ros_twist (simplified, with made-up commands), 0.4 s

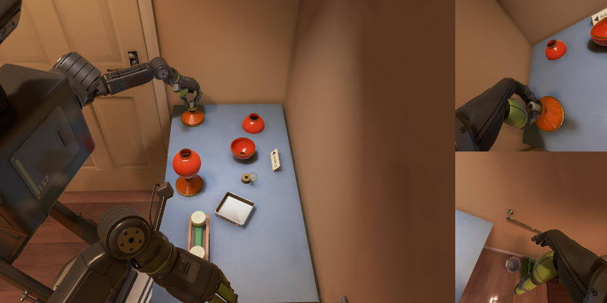R 498 -154 388, 0 0 -100, 100 0 0, 96, tips 15 -12 123, 21 106 124, 4 106 125, -13 107 122, -28 104 102. L 156 652 94, -1 1 -100, -70 -71 0, 14, tips 15 -32 124, 24 -61 125, 6 -62 125, -10 -40 58, -21 -40 53. Base. Camera 609 -373 1054, -18 63 -75, 96 29 1

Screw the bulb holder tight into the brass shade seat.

right_twist: {linear: {x: -0.001, y: -0.001, z: 0.000}, angular: {x: 0.00, y: 0.00, z: 0.00}}
right_gripper: {position: 0.096}
right_thumb: {thumb_x: 0.000, thumb_y: 0.000, thumb_z: 0.000}
right_index: {index_x: 0.000, index_y: 0.000, index_z: 0.000}
right_middle: {middle_x: 0.000, middle_y: 0.000, middle_z: 0.000}
right_ring: {ring_x: 0.000, ring_y: 0.000, ring_z: 0.000}
right_little: {little_x: 0.000, little_y: 0.000, little_z: 0.000}
left_twist: {linear: {x: 0.001, y: -0.001, z: 0.004}, angular: {x: 0.02, y: -0.02, z: 1.29}}
left_gripper: {position: 0.024}
left_thumb: {thumb_x: 0.000, thumb_y: 0.012, thumb_z: 0.001}
left_index: {index_x: 0.000, index_y: -0.010, index_z: 0.001}
left_middle: {middle_x: -0.001, middle_y: -0.012, middle_z: 0.001}
left_ring: {ring_x: 0.000, ring_y: 0.000, ring_z: 0.000}
left_little: {little_x: 0.000, little_y: 0.000, little_z: 0.000}
cmd_vel: {linear: {x: 0.000, y: 0.000}, angular: {z: 0.000}}
